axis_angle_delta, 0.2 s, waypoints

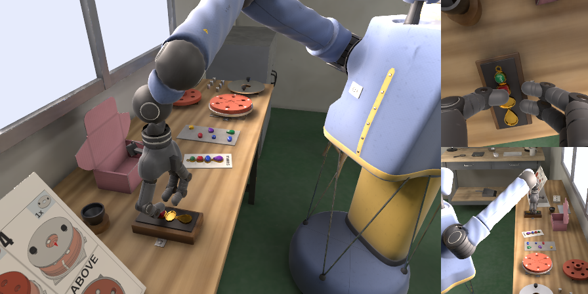R 868 184 869, 0 1 -100, -74 -67 0, 17, tips 0 -20 157, 15 20 160, -15 19 160. Base. Camera 912 733 1361, -27 -81 -52, -95 32 0

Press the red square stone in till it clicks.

position: -0.1 -0.1 -1.6; rotation: -0.57 0.82 -0.04 0.3; gripper: 1.8; thumb: 0.0 -0.1 0.2; index: 0.0 0.1 0.0; middle: 0.0 0.0 0.0
base: 0.0 0.0 0.0
